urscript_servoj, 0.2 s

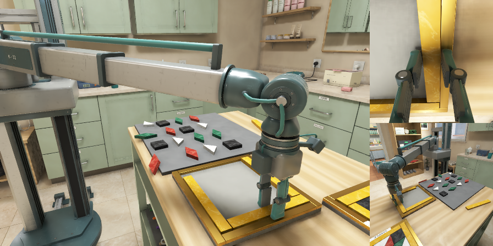R joints -39 85 241 279 0 -85 -51, 814 609 34, 0 0 -100, 100 0 0, 26. Torso joints 671. Base. Camera 1094 316 346, -88 34 -33, 37 93 -3
servoj([-0.6722, 1.4898, 0.241, 0.279, 0.0016, -1.4898, -0.8984])
rq_move(187)
set_torso([0.671])
set_base([0.000, 0.000, 0.0000])

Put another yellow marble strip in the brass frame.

rq_move(155)
set_base([0.000, 0.000, -0.0001])
